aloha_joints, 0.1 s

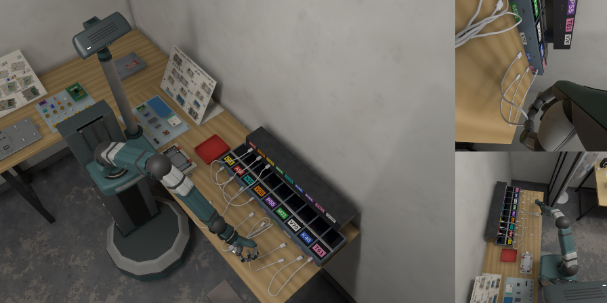R joints -20 59 83 -19 -59, 755 232 98, 64 -32 -70, 45 90 0, 0, tips 18 36 107, 21 49 108, 7 45 65. Torso joints 711. Base. Camera 1135 -138 1703, -46 34 -82, 63 78 -3
[-0.351, 1.038, 1.454, -0.329, -1.036, 0.00, 0.018, 0.036, 0.107, 0.021, 0.049, 0.108, 0.007, 0.045, 0.065, 0.711, 0.000, 0.000, 0.000]

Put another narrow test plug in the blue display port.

[-0.310, 1.131, 1.399, -0.376, -1.040, 0.00, 0.018, 0.041, 0.105, 0.021, 0.045, 0.105, 0.007, 0.045, 0.065, 0.711, 0.000, 0.000, 0.000]
